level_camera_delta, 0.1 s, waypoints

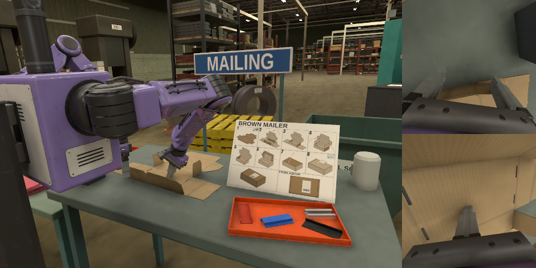R -155 461 1024, -34 91 24, -77 -41 49, 0. L -347 418 988, 0 100 0, -52 0 86, 94. Base. Camera 476, -1 27 96, 100 4 0

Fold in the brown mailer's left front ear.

R499511497498499500501 L534499533499525500500 B500500500
